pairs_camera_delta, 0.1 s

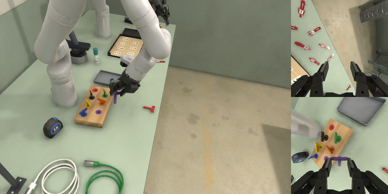R -117 -22 854, -53 48 69, 80 2 60, 41. L 98 -428 1155, 39 80 45, 73 3 -68, 56. Camera 717, 9 -70 -71

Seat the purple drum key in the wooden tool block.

R: position x=-11 y=+7 z=-9 rotation rx=+8.1 ry=-6.2 rz=-2.0 grip=-8 | L: position x=+0 y=+0 z=+0
